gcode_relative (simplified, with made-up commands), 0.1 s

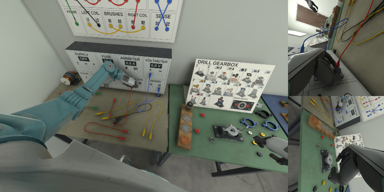R 376 -371 162, 30 -26 -92, 66 75 0, 11, tips 18 28 106, 17 66 108, 6 43 74. L 590 299 67, 48 0 -88, -1 100 -1, 0, tips 23 -37 106, 19 -57 108, 7 -45 63. Base. Head 21 51. Camera 110 28 618, 59 23 -77, 36 -93 0

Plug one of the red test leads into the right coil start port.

T1 G91 G1 X0.0 Y0.0 Z0.0 A0.0 B0.0 C0.0 S11.3
